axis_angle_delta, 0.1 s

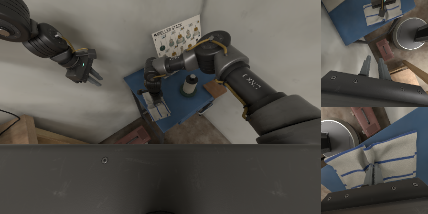R 479 33 815, 1 0 -100, 94 33 1, 3. L 458 287 1052, 14 -21 -97, -99 6 -16, 22. Base. Head 0 62. Camera 115 0 1440, 47 0 -88, 0 -100 0

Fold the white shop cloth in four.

right position: -0.1 -0.1 1.3; gripper: 0.4
left position: 0.0 0.0 0.0
base: 0.0 0.0 0.0
